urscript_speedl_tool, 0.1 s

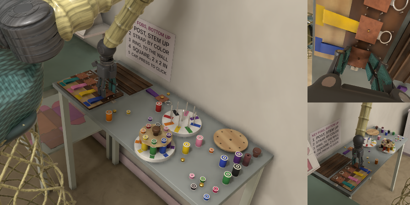R -164 865 1321, 0 100 -1, 73 0 69, 53. Base. Camera 905, 4 57 82, 100 -7 0

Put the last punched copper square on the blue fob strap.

speedl(in_tool([0.003, 0.002, 0.021, 0.00, 0.00, 0.00]), a=5)
rq_move(136)
set_base([0.000, 0.000, 0.00])
